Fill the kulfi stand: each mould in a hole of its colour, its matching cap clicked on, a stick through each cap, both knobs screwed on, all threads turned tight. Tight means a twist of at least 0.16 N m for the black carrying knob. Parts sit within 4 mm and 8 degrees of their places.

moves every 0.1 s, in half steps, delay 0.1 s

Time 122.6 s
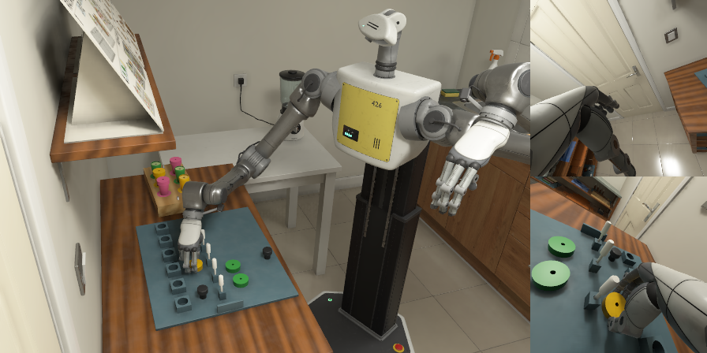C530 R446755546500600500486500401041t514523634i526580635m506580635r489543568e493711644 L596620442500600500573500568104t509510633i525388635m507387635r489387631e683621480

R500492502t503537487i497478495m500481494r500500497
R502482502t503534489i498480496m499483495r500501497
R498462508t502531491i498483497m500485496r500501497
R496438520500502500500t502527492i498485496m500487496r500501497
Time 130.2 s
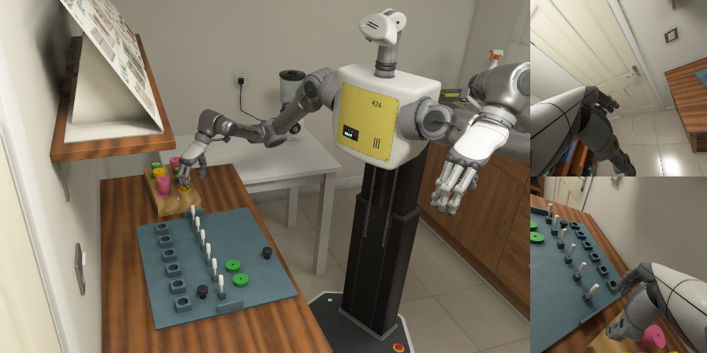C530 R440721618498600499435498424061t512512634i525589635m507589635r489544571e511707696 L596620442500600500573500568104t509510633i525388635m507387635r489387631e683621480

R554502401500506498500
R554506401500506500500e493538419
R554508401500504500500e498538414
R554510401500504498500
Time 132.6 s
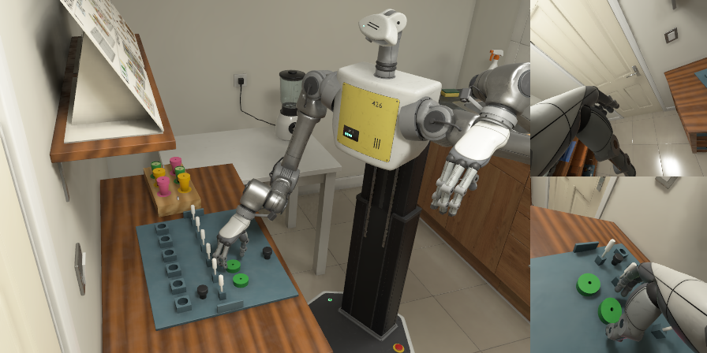C530 R478750545500600500424500434061t512512634i525589635m507589635r489544571e524726641 L596620442500600500573500568104t509510633i525388635m507387635r489387631e683621480

R499528504t501505500i500495500m500496500
R499518504t501508500i500492500m500493500
R499508504t502510500i500490500m500490500
Rt500503500i500499500m500496500
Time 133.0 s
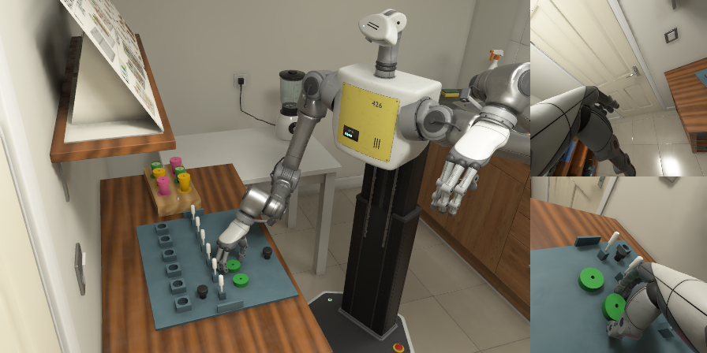C530 R478755545500600500424500434049t513518634i525583635m507584635r489544571e525726642 L596620442500600500573500568104t509510633i525388635m507387635r489387631e683621480

Rt501513498i500494499m500495499r500500499
Rt502528493i499486497m499489497r500500497
Rt504540486i498479495m499482494
Rt503538487m499482494r500500497
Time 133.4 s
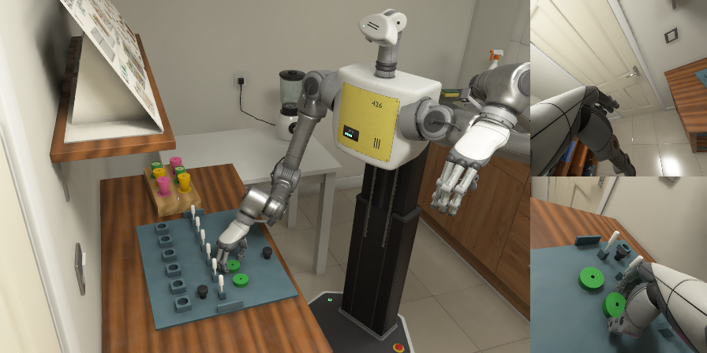C530 R478755545500600500424500434042t514523634i526581635m507581635r489544569e525726642 L596620442500600500573500568104t509510633i525388635m507387635r489387631e683621480

Rt504539486i497476494m500479493r500500497
Rt504538486r500500497
R502488502t503536488i497478495m500481494r500500497e490496498
R500474502t503534489i498481496m499483495r500501497
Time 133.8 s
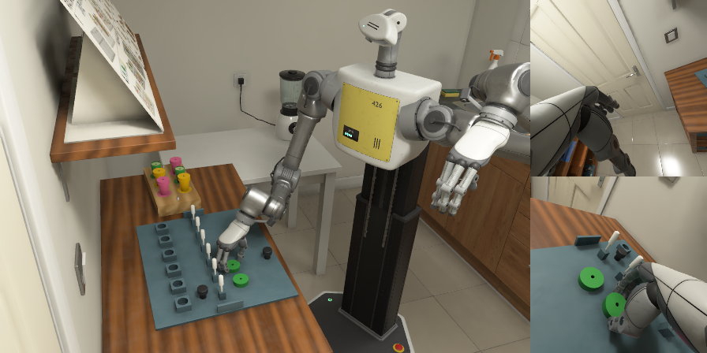C530 R478755545500600500424500435041t514523634i526580635m507580635r489544565e525726642 L596620442500600500573500568104t509510633i525388635m507387635r489387631e683621480

R499452504t502531490i498483496m499485495r500501497
R498432508t502528492i498485497m500487496r500501497
R484422527t501525493i498486497m500488496
R467422550500502498500t501524494i498487497m500489497r500501498
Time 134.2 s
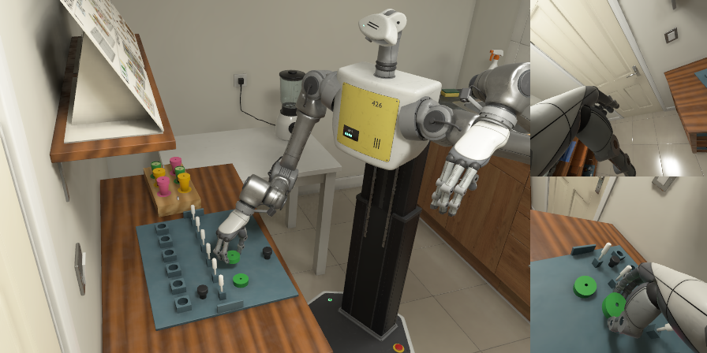C530 R477743546500600499424499434041t514523634i526580635m507580635r489545562e522725641 L596620442500600500573500568104t509510633i525388635m507387635r489387631e683621480

R456434570t501523494
R447446583502502500500t501524494r499501499
R442458588502502500500t501525494
R441464590500504500500t502529492i498485497m500487496e465484556
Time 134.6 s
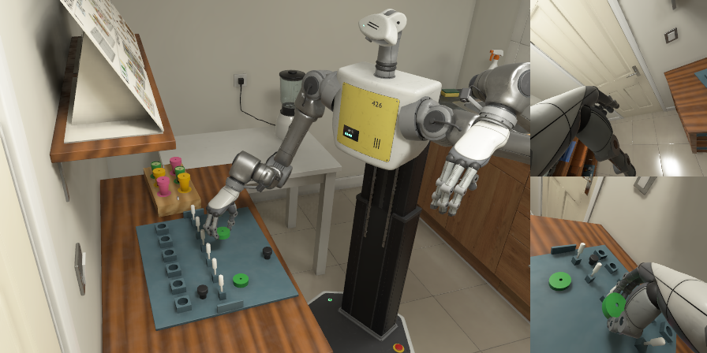C530 R467730561500600500424500436041t514522634i526580635m507580635r489546560e516723647 L596620442500600500573500568104t509510633i525388635m507387635r489387631e683621480

R441468590t502530492i498484497m500486496
R441472592t502530491
R441476593502502498500t502530491
R441480593502504498500t502530492
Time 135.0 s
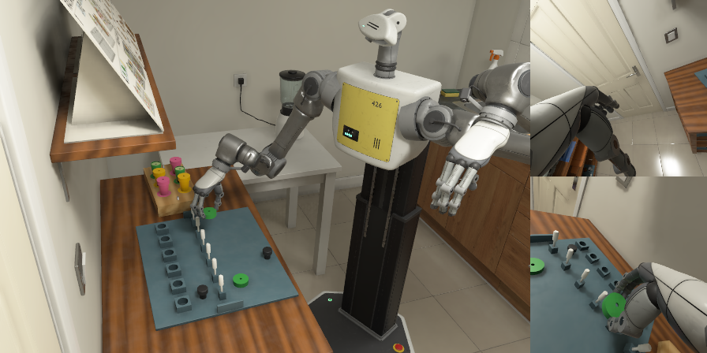C530 R453723583500600500422500437041t514522634i526580635m507579635r488546560e508719664 L596620442500600500573500568104t509510633i525388635m507387635r489387631e683621480

R439482593500504500500t502529492
R439484593500504502500t502529492m500487496
R439484593t501528492i497485497
R441486593502504500500t501527493m500488496
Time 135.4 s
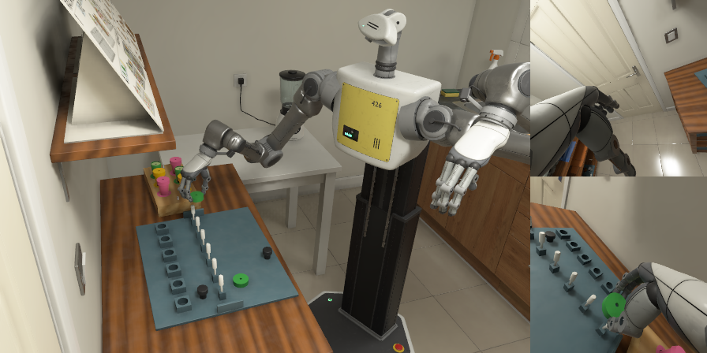C530 R441720600500600500421500439041t514522634i526580635m507579635r488546560e506715674 L596620442500600500573500568104t509510633i525388635m507387635r489387631e683621480

R441488593500504500500t501526493i498486497
R439490593500504500500t501526493
R439492593t501526493
R441494593500504502500t501526493
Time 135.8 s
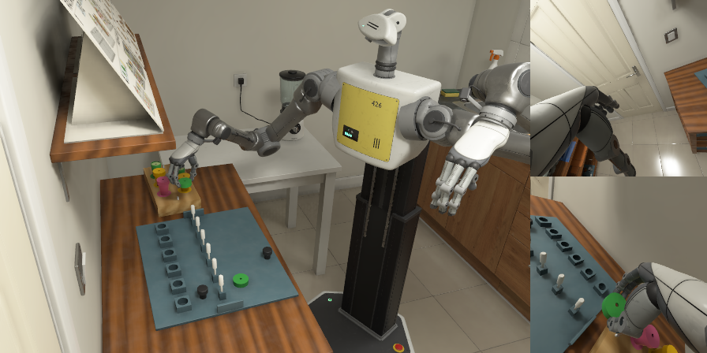C530 R428717620500600500420501441041t514522634i526580635m507579635r488546560e505709686 L596620442500600500573500568104t509510633i525388635m507387635r489387631e683621480

R440496595t501526493
R441496593t501527493
R441496593502504500500t501527493e488472526
R441498593t501526493e486474519
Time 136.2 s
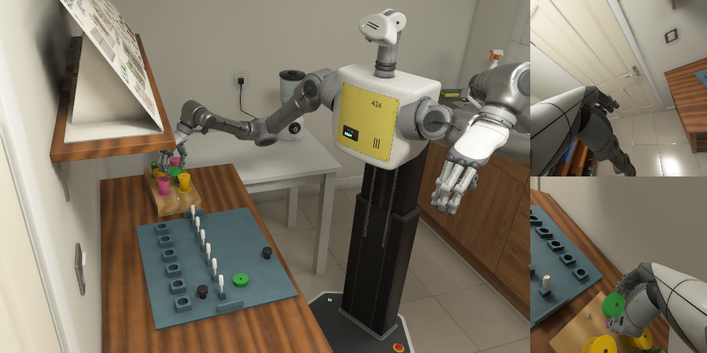C530 R415717640500600500419500442041t514522634i526580635m507579635r488546560e503702696 L596620442500600500573500568104t509510633i525388635m507387635r489387631e683621480

R439500593500504502500t501526493
R441504591500504502500t501526493
R441506592t501527493
R443510592502504500500t501527493
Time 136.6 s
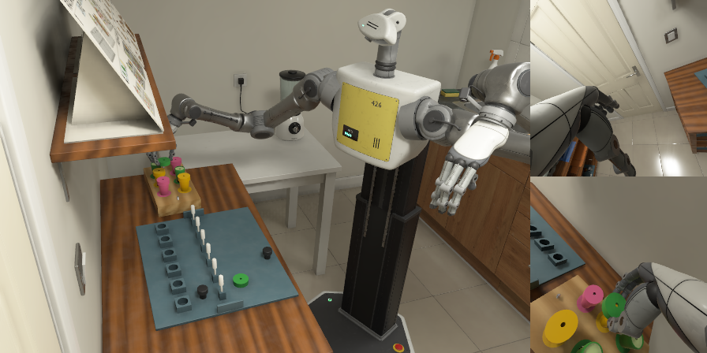C530 R402717660500600500417500444041t514522634i526580635m507579635r488546560e500696700 L596620442500600500573500568104t509510633i525388635m507387635r489387631e683621480

R446516586t501527493
R453522576502502502500t501527493
R468524552502502502500t501527493
R484522527t501527493
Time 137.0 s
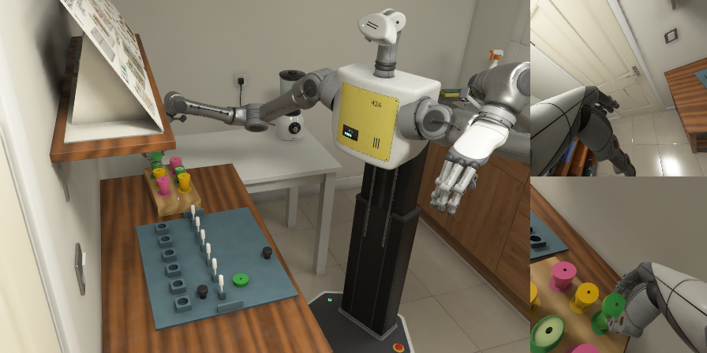C530 R390722678501600500416500445041t514522634i526580635m507580635r488546560e495689703 L595620442500600500573500568104t509510633i525388635m507387635r489387631e683621480

R495512511t501527493
R502504502t501527493
Rt501527493
Rt501527493
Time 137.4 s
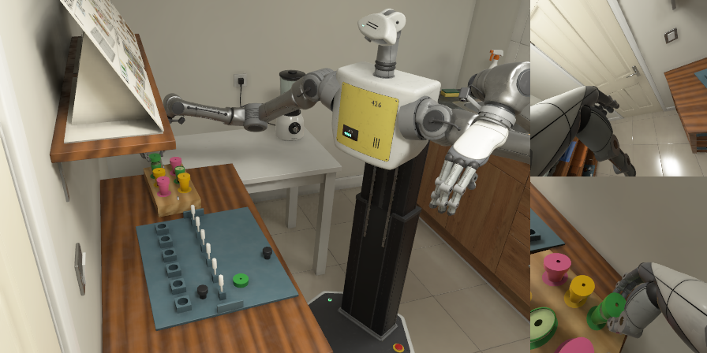C530 R389724680500600500416500446041t514522634i526580635m507579635r488546560e494689702 L596620442500600500573500568104t509510633i525388635m507387635r489387631e683621480

Rt501527493
R502506500t501527493
R504514501498500502500t501527493
R504522501496500501500t501527493
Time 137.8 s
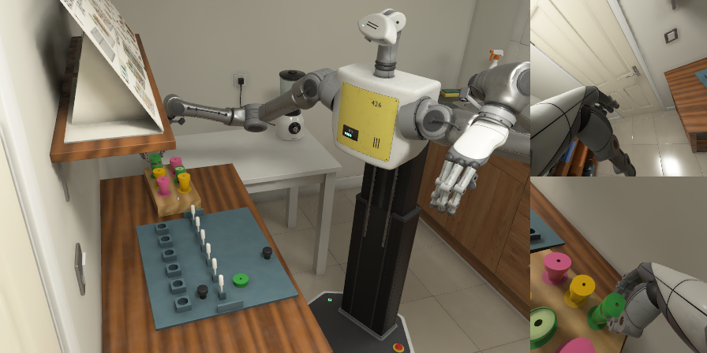C530 R389725680500600500416500446041t514522634i526580635m507579635r488546560e494689702 L596620442500600500573500568104t509510633i525388635m507387635r489387631e683621480

R504526501t502527493
R504528501t502527493
R502530500t502527493
R502528500t502527493
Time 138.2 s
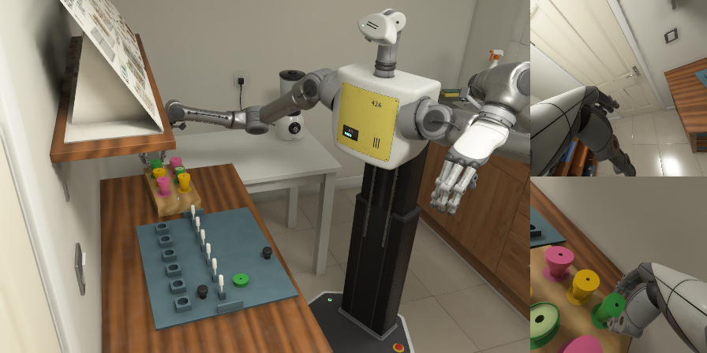C530 R389732680500600498416499446041t514522634i526580635m507579635r488546560e495691701 L596620442500600500573500568104t509510633i525388635m507387635r489387631e683621480

R504528501t502527493i497485497
R504530501t502530492m499487497
Rt503531491i498484497m499486497
R502518502t503533490i498484496m499486496
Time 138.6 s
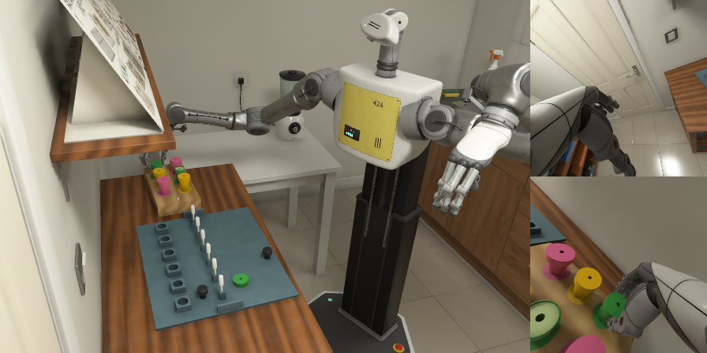C530 R389733679498600498416498446041t514522634i526579635m507579634r488546560e495692700 L597620442500600500573500568104t509510633i525388635m507387635r489387631e683621480

R501508504t503533490
R501490504t503532490
R502470502t503533490
R502462502t503532490
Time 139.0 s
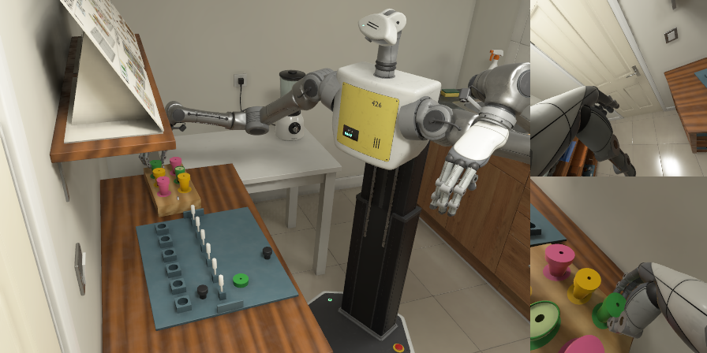C530 R389732679500600498416499446041t514522634i526580635m506579634r488546560e495692700 L595620442500600500573500568104t509510633i525388635m507387635r489387631e683621480

R506466501t503531491
R506478501t503530491i498484497m500487496
Rt503530492i498485497
Rt502529492
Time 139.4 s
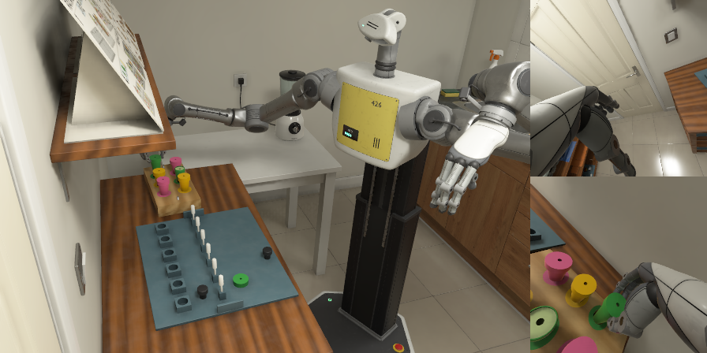C530 R389726680500600498416499446041t514522634i526580635m506579634r488546560e495690702 L596620442500600500573500568104t509510633i525388635m507387635r489387631e683621480

R500498500t502528492m500488497
Rt502528493i498486497
Rt502527493
Rt502527493
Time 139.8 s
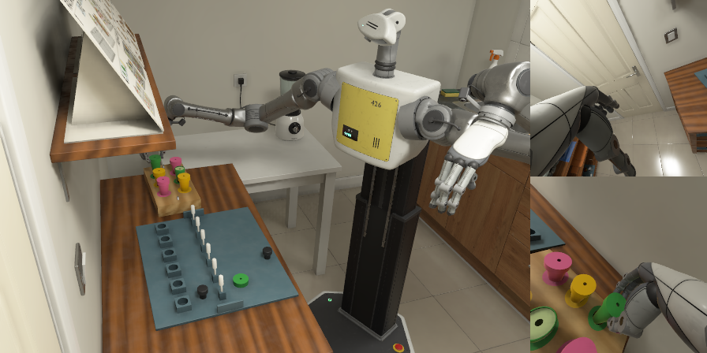C530 R389726680500600498416499446041t514522634i526580635m506579635r488546560e495690702 L595620442500600500573500568104t509510633i525388635m507387635r489387631e683621480

R504502501t502527493i499486497
R504510501500500502500t502527493
R502518500t502527492
R502524500499500504500t502523494i498488498m500489497
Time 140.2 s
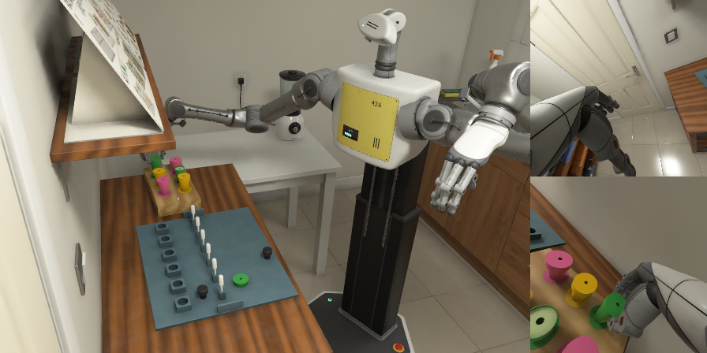C530 R389728680499600498416498446041t514522634i526580635m506579635r488546560e495690702 L596620442500600500573500568104t509510633i525388635m507387635r489387631e683621480

R504522501t500510498i499495499m500495499
R506518501500500502500t500499500i499500500m499500500
R504508501i500501500m500501500
hold
